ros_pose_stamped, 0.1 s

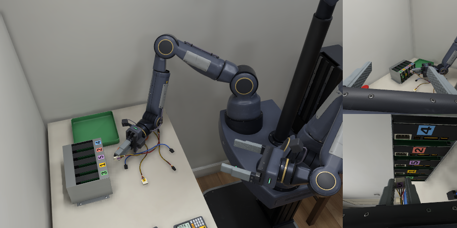R 603 -118 873, 77 63 -4, 4 -11 -99, 20. L 332 230 1182, 73 -68 -7, -67 -71 -23, 110. Camera 648 693 1845, -22 -69 -69, -95 30 0
right_pose: {position: {x: 0.6026, y: -0.1182, z: 0.8734}, orientation: {x: -0.669, y: 0.271, z: -0.331, w: 0.608}}
right_gripper: {position: 0.0198}
left_pose: {position: {x: 0.3321, y: 0.2301, z: 1.1823}, orientation: {x: 0.647, y: -0.342, z: 0.659, w: 0.173}}
left_gripper: {position: 0.1100}

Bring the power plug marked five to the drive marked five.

right_pose: {position: {x: 0.6108, y: -0.1181, z: 0.8718}, orientation: {x: -0.637, y: 0.318, z: -0.329, w: 0.621}}
right_gripper: {position: 0.0099}
left_pose: {position: {x: 0.3322, y: 0.2303, z: 1.1822}, orientation: {x: 0.646, y: -0.342, z: 0.660, w: 0.173}}
